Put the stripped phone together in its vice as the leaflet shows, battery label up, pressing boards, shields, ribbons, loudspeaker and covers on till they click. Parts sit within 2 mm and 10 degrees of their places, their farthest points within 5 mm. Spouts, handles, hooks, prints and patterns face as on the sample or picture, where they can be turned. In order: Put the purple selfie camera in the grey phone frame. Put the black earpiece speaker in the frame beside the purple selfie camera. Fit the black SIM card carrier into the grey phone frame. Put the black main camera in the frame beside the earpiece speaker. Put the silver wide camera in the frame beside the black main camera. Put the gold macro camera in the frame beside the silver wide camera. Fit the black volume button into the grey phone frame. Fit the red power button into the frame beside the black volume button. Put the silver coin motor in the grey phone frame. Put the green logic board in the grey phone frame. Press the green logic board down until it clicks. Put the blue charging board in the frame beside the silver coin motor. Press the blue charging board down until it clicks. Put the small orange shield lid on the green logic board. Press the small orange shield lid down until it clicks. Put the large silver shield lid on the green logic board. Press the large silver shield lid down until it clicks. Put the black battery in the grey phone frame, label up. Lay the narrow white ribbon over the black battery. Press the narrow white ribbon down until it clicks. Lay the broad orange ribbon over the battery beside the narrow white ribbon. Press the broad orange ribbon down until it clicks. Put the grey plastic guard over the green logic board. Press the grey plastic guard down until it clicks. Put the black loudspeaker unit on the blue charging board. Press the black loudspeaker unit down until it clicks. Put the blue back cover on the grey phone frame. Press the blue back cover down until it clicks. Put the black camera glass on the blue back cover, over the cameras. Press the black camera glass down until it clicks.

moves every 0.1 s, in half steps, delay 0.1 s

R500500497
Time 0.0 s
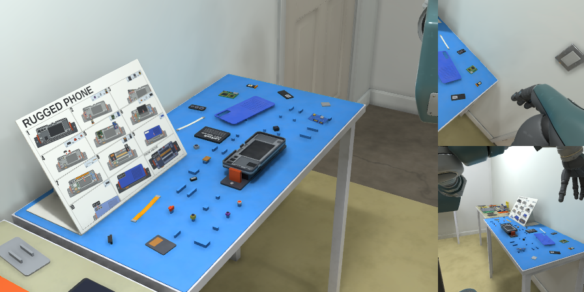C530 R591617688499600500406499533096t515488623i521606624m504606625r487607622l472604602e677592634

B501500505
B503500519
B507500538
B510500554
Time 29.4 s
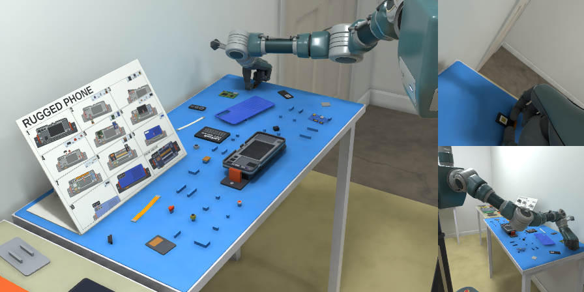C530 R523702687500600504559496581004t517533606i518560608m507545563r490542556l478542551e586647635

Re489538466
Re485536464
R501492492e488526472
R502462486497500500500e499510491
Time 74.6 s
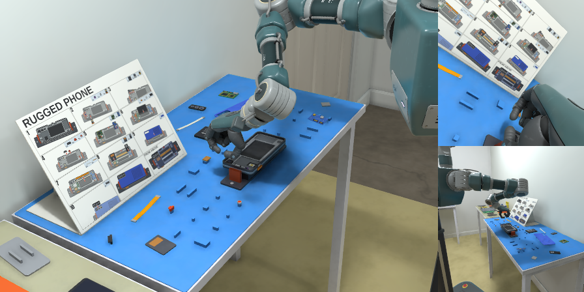C530 R496680542486599508422485560003t517534606i518560608m506543574r490540566l479539560e535612605

B527561499
B527562499
B526561500
B525557500
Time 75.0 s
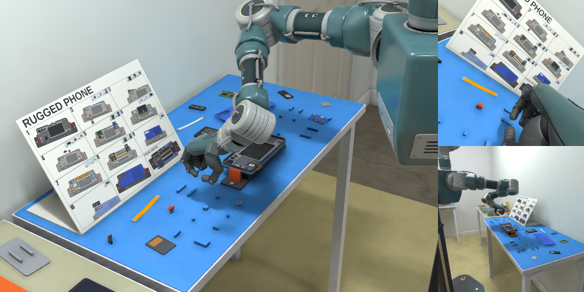C530 R483680517487599508422485560003t517534606i518560608m506543574r490540566l479539560e522612580

B522551500
B519544500
B516536500
B512526499
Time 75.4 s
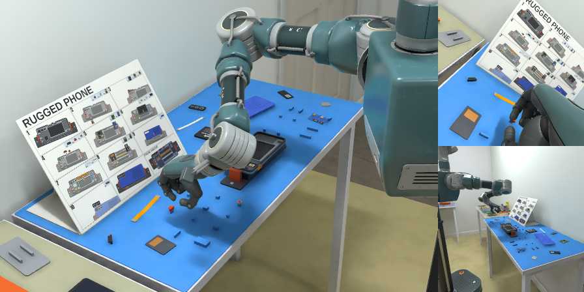C530 R473680496487599508422485560003t517534606i518560608m506543574r490540566l479539560e512612558

B507515499
hold
hold
hold
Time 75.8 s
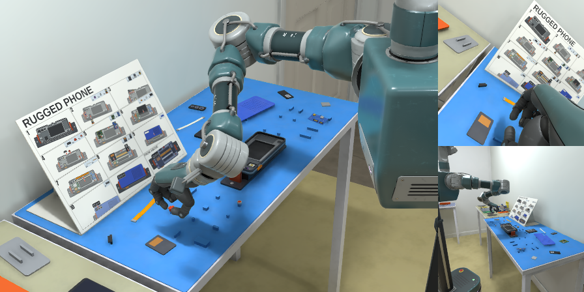C530 R470680491487599508422485560003t517534606i518560608m506543574r490540566l479539560e508612550

hold
hold
hold
hold
R496480501500490500500t500499500i500501499
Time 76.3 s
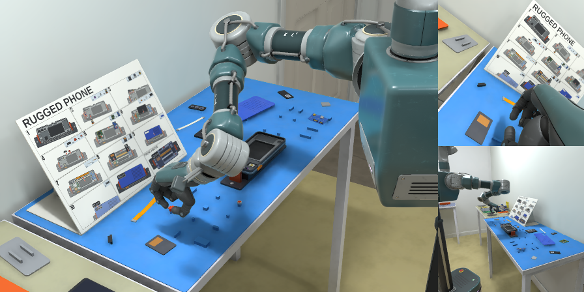C530 R470680492487599508422485560003t517534606i518560608m506543574r490540566l479539560e508612551

R487462502500478500500t500493500i499507499
R478470503499458498500t500491500i499509500
R472490502499442498500e549468549
R471502504499434498500e556468551
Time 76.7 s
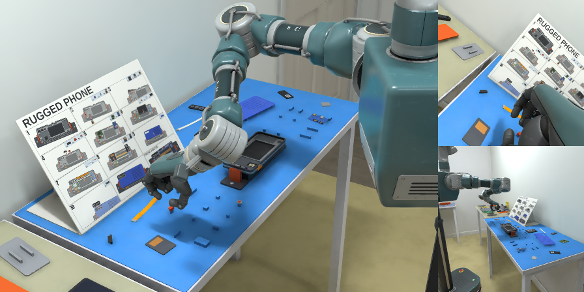C530 R467675492486599505413485547012t517528606i518566607m506543574r490540566l479539560e512607556

R470504502499430498500
R470504502499430498500
R471506504500430497500
R470506502500430497500e529470516
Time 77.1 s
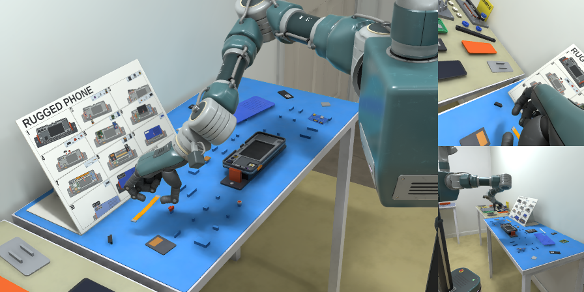C530 R461675492487599499401487500016t517525606i517569608m506543574r490540566l479539560e523602565

R470506502500432497500e512464506
R471504501499440498500e497468495
R477502499499446498500e485458486
R482502498500454500500e469432470
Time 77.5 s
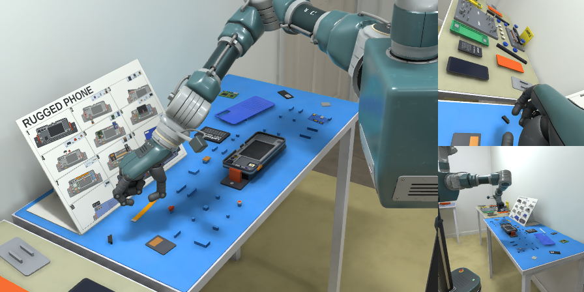C530 R455676493491599495412489454016t517525606i517569608m506543574r490540566l479539560e526596567

R484500499500466500500e462432460
R487500502501478502500e473450468
R491502501501482502500e488482486
R493502497500482500500e497520502
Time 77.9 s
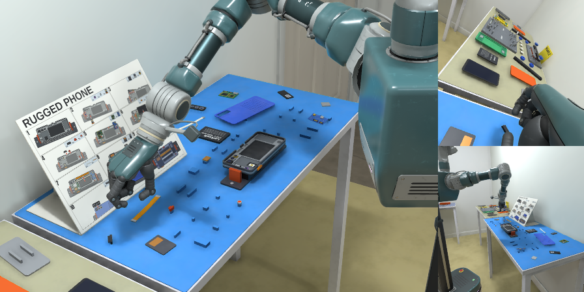C530 R451676493492599493427490433016t517525606i517569608m506543574r490540566l479539560e520584560

R495502496500480500500
R496502498500480500500
R494502499502478499500
R484504499502464499500
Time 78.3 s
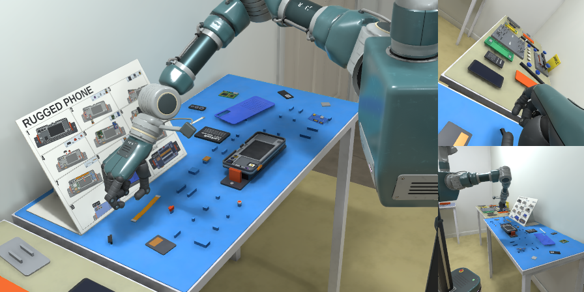C530 R449676494493599492437490423016t517525606i517569608m506543574r490540566l479539560e521591563

R476504500502446499500
R472504502503436500500
R470504499503432500500
R467510499503430500500
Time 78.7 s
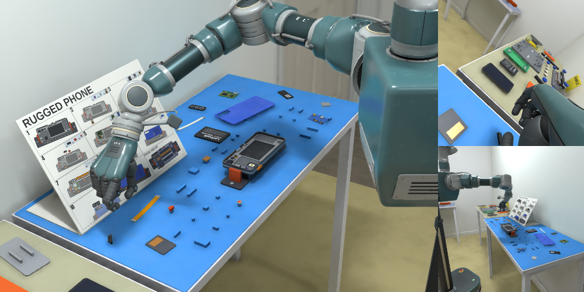C530 R444677494497600492466492406016t517525606i517569608m506543574r490540566l479539560e517604561

R467522499503432500500e431532424
R474550498501448502500e443536425
R483578500501468502500
R491588501503486500500
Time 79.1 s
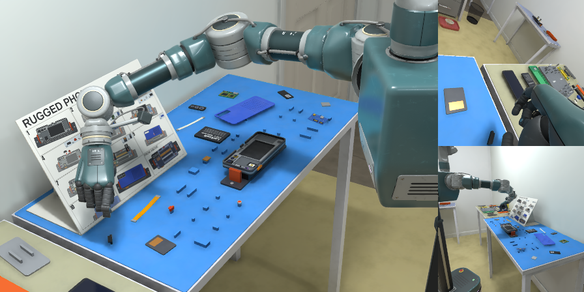C530 R437682494500600493511493401016t517525606i517569608m506543574r490540566l479539560e504612546

R494574499
R499544498
R502518499501500502500
hold
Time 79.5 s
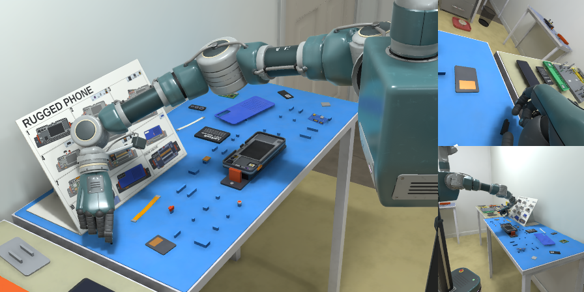C530 R436697494501600494517494402016t517525606i517569608m506543574r490540566l479539560e501621538

hold
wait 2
R500498500
hold
hold
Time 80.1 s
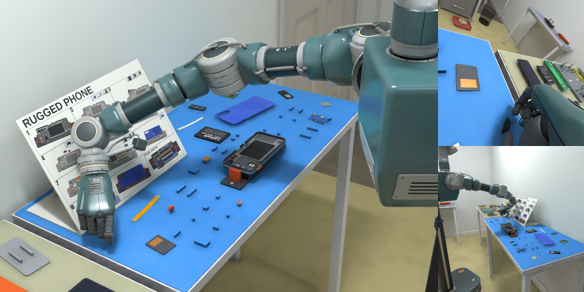C530 R436698494500600494518494402016t517525606i517569608m506543574r490540566l479539560e501621538

hold
R505506497
R507512495498500501500
R507516495
R503514498
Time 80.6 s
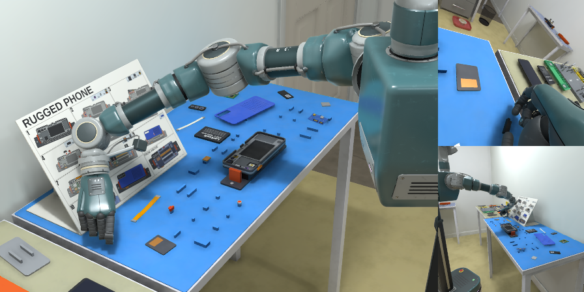C530 R436698494500600493518494402016t517525606i517569608m506543574r490540566l479539560e501622538

R500510497
hold
hold
hold
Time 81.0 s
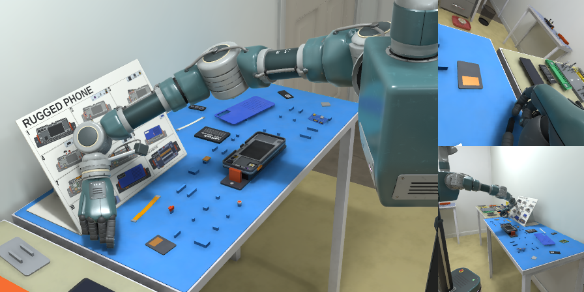C530 R436700494500600493518493402016t517525606i517569608m506543574r490540566l479539560e501623538

hold
Rt500505500i500495500
hold
Ri500495500
Ri501495500
Rt500498500i501498499
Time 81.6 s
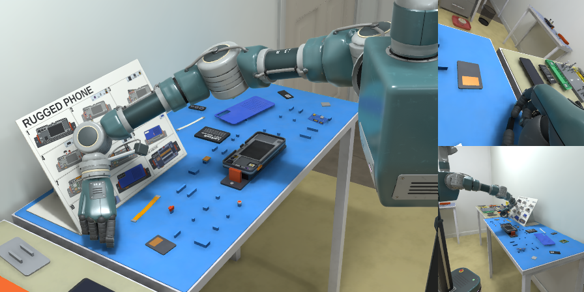C530 R436700494499600493518493402010t517529606i517565608m506543574r490540566l479539560e501623538

Rt500501499i501496498m500500498r500501498l500500498
Rt500503498i500496497m501500497r500500497l501500497
Ri500497498m501500497r500500497
Rt501505498i501494498m500500497r500500497l501501497
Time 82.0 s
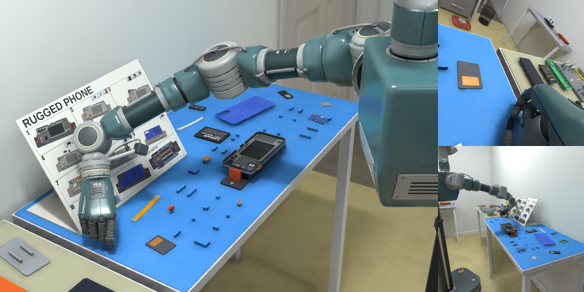C530 R436700494499600493518493402011t517528606i518564608m506543571r490540564l479539558e501623538

Rm500500497r500500497
Rm500500497r500500497l500500498
Rt500504498m500500497r500500497l500500498
hold
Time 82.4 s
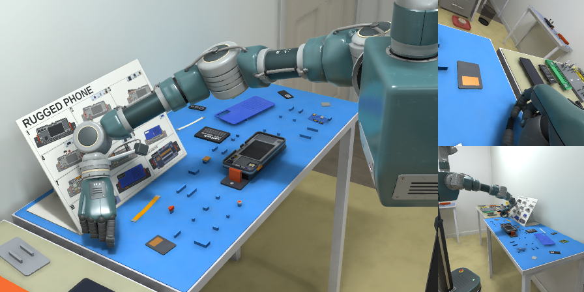C530 R436700494499600493518493402010t518529606i518564608m506543568r490540560l479540555e501623538

Rm500500497r500501497l500501498
hold
R503502498
Rm500501498r499501499l500501498
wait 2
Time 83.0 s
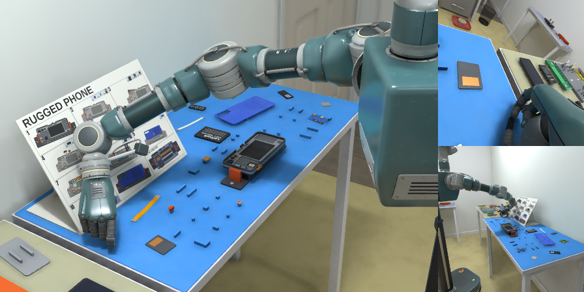C530 R436700494499600493518493402011t518529606i518564608m506544563r490541557l478541551e501623538

R502474499m500501500r500502499e500478510
R504442499e503460525
R503414498e507448531
R508406497e510448532
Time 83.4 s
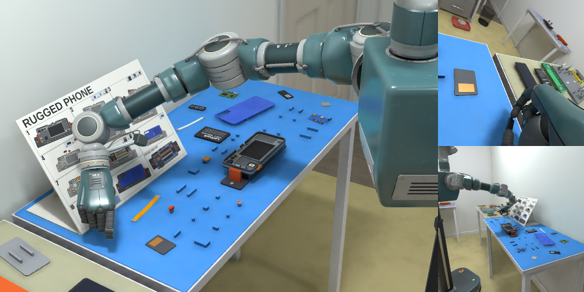C530 R437692494499600493518493402011t518529606i518564608m506545563r490543556l478542551e502619540

R521416485e514452534
R539444475e520462535
R542484473
R534514479
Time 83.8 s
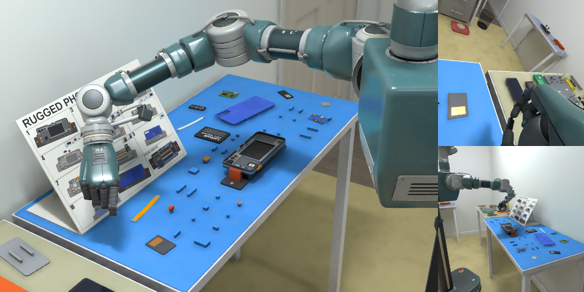C530 R442677491499600493518494402011t518529606i518564608m506545563r490543556l478542551e505609548

R520522486
R508510494
hold
hold
B500499500
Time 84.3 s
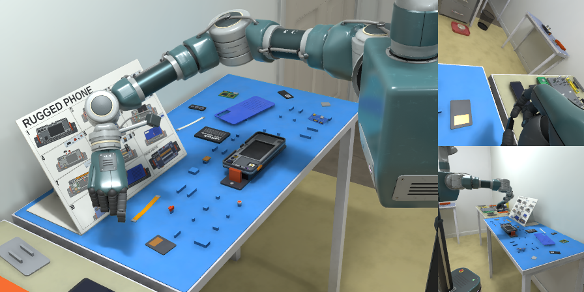C530 R445680489499600493518493402011t518529606i518564608m506545563r490543556l478542551e507610550

B499496500
B497491500
B494484500
B491477500
